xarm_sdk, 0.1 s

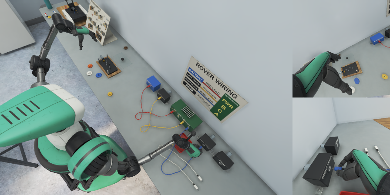R 552 -601 848, 65 -25 -71, -36 -93 0, 2, tips 15 34 125, 16 58 127, 7 45 65, -10 42 59, -21 41 53. L 476 359 1234, 0 0 -100, -100 0 0, 96, tips 15 12 123, 21 -106 124, 4 -106 125, -13 -107 122, -28 -104 102. Base. Camera 116 -448 1911, 40 32 -86, 66 -75 3
right.set_servo_cartesian([552.4, -601.4, 848.0, 179.8, -44.5, -20.9])
right.set_gripper_position(18)
right.move_thumb(14.9, 34.1, 125.0)
right.move_index(15.8, 57.8, 126.5)
right.move_middle(6.6, 44.5, 65.4)
right.move_ring(-9.9, 42.3, 58.9)
right.move_little(-21.2, 40.7, 52.8)
left.set_servo_cartesian([476.3, 358.8, 1233.9, 180.0, -0.2, -90.0])
left.set_gripper_position(850)
left.move_thumb(15.1, 12.0, 123.1)
left.move_index(21.1, -105.7, 124.2)
left.move_middle(4.0, -106.2, 125.3)
left.move_ring(-12.5, -106.9, 121.5)
left.move_little(-28.1, -104.4, 102.2)
base.move(0.0, 0.0, 0.0)

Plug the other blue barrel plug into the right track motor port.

right.set_servo_cartesian([562.0, -602.6, 847.6, 179.7, -44.4, -20.4])
right.set_gripper_position(0)
right.move_thumb(15.9, 42.4, 122.9)
right.move_index(17.1, 49.5, 124.1)
right.move_middle(6.1, 44.5, 64.9)
right.move_ring(-10.0, 42.3, 59.1)
right.move_little(-21.3, 41.5, 51.9)
left.set_servo_cartesian([476.4, 358.9, 1233.8, 180.0, -0.2, -90.0])
